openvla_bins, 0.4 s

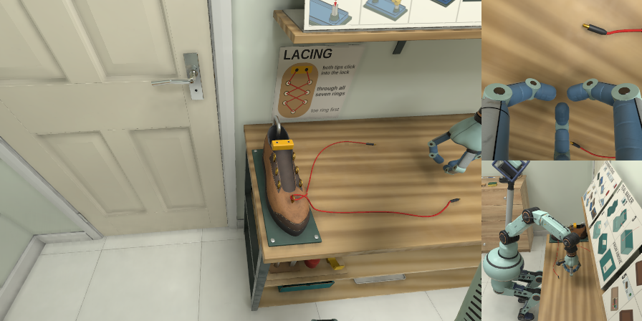R 570 16 596, -1 71 71, -100 2 -3, 16, tips 0 -16 133, 14 8 132, -14 8 132. Base. Head -5 46. Camera 1305, 0 -70 -72

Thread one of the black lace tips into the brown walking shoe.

83 96 166 126 168 111 29 128 128 128 128 128 128 128 128 128 128 128 128 128 128
